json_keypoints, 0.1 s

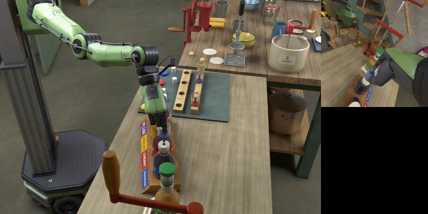R 462 -783 252, 17 -2 -99, -9 -100 0, 19, tips 15 23 124, 15 70 125, 7 45 63, -10 43 56. Base. Camera 306 -1609 941, 14 79 -59, 98 -18 -1
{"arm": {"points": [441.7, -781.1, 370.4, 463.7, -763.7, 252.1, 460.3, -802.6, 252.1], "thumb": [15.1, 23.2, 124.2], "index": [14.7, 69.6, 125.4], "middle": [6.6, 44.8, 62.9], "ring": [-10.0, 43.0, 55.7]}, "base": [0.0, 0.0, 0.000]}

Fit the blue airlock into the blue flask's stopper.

{"arm": {"points": [442.4, -781.0, 364.7, 463.7, -771.3, 246.5, 461.5, -795.0, 246.5], "thumb": [16.0, 37.4, 121.1], "index": [17.1, 56.4, 122.1], "middle": [6.6, 44.9, 62.9], "ring": [-9.9, 42.2, 56.5]}}
